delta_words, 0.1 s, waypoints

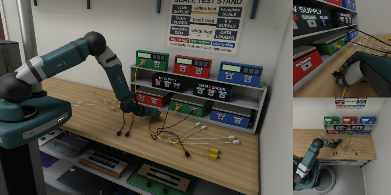R 74 566 1143, 17 61 77, 98 0 -21, 9, tips 16 30 124, 15 66 125, 6 43 74. Base. Camera 584, 2 37 93, 100 -5 0

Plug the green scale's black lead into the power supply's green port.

R down 6 away 2 open 4t500496501i500501501m500500500 B499500500
